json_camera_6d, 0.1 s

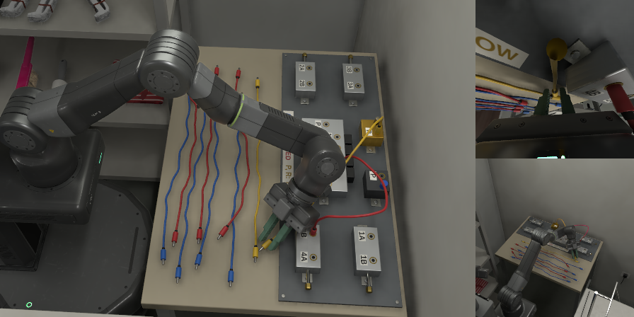R 68 179 1257, -48 79 38, 66 61 -44, 20. Base. Camera 1948, 0 -57 -82
{"arm": {"position": [0.068, 0.179, 1.257], "rotation": [0.577, -0.041, 0.815, 0.659, 0.613, -0.436], "gripper": 0.020}, "base": [0.000, 0.000, 0.000]}

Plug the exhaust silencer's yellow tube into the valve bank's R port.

{"arm": {"position": [0.068, 0.180, 1.257], "rotation": [0.577, -0.040, 0.816, 0.658, 0.614, -0.435], "gripper": 0.000}, "base": [0.000, 0.000, 0.000]}
